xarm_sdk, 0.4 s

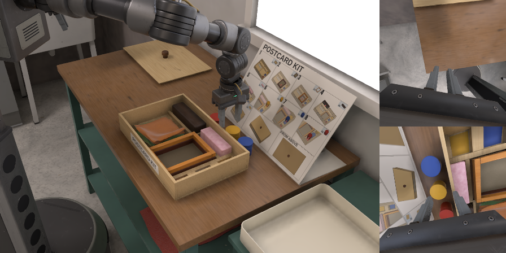R 177 -755 94, 3 -2 -100, -72 70 -4, 50. L 498 14 205, 11 -23 -97, -90 -43 0, 20. Base. Camera -880 -931 842, 78 23 -59, 28 -96 0
right.set_servo_cartesian([177.4, -755.3, 94.4, -177.9, 0.4, -134.2])
right.set_gripper_position(384)
left.set_servo_cartesian([498.4, 13.8, 205.3, 179.8, -14.9, -64.5])
left.set_gripper_position(157)
base.move(0.0, 0.0, 0.0)

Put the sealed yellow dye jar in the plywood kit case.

right.set_servo_cartesian([187.9, -765.9, 91.0, -180.1, -0.2, -134.3])
right.set_gripper_position(586)
left.set_servo_cartesian([497.5, 15.2, 205.6, 179.8, -15.0, -64.5])
base.move(-0.1, 0.0, 0.0)
